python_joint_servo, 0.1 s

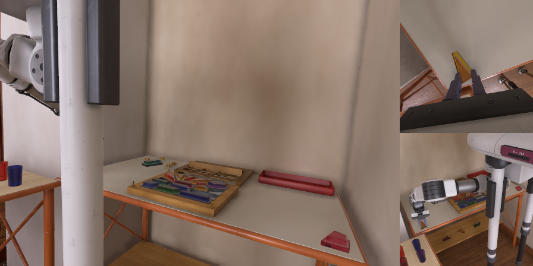R joints -89 104 119 105 82 59 10, 592 333 24, 0 0 -100, -35 -94 0, 22. Torso joints 637. Base. Camera -113 -375 297, 96 28 -10, 29 -96 6
arm.servo_j([-1.548, 1.816, 2.074, 1.824, 1.437, 1.029, 0.181])
arm.gripper.move(0.022)
torso.move(0.637)
base.move(0.000, 0.000, 0.000)

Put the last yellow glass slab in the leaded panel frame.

arm.servo_j([-1.541, 1.824, 2.066, 1.831, 1.431, 1.035, 0.171])
arm.gripper.move(0.000)
